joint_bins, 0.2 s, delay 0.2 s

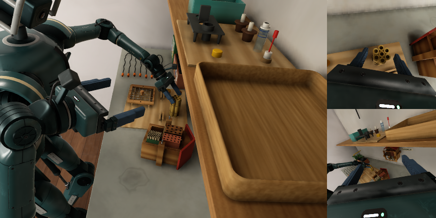R joints 23 56 49 128 -74 84 6, 341 -332 505, 78 62 -13, 61 -79 -7, 110. L joints 81 58 -99 94 -106 29 12, 595 247 115, 61 -37 -71, -52 -86 0, 73. Torso joints 406. Base. Camera 352 -792 822, 14 79 -60, 99 -10 11

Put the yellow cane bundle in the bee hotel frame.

128 128 128 128 128 128 128 255 128 128 128 128 128 128 128 169 128 128 128 128
